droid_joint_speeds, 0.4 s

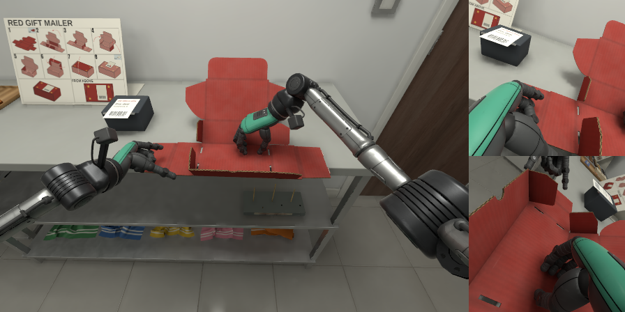R joints 64 15 -43 58 75 -80 -59, 596 -52 897, 2 0 -100, 11 99 0, 28, tips 14 25 124, 21 67 125, 4 70 125, -13 70 122, -27 73 109. L joints 14 60 -26 122 26 -38 101, 521 179 930, 37 -70 -61, -88 -47 0, 72, tips 15 12 123, 15 -106 124, 6 -43 75, -10 -40 66, -21 -39 60. Torso joints 266. Base. Head 0 38. Camera 126 1 1324, 72 0 -69, 0 -100 0

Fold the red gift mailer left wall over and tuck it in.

[0.03, 0.02, 0.01, 0.06, 0.01, -0.06, 0.06, 0.64, -0.002, -0.008, 0.001, 0.000, 0.008, 0.001, 0.000, 0.007, 0.001, 0.000, 0.008, 0.002, 0.000, 0.005, 0.000, 0.18, -0.09, -0.09, -0.03, 0.00, -0.27, -0.06, 0.25, 0.000, 0.000, 0.000, 0.000, 0.000, 0.000, 0.000, 0.000, 0.000, 0.000, 0.000, 0.000, 0.000, 0.000, 0.000, 0.000, 0.000, 0.000, 0.000, 0.00, 0.00]
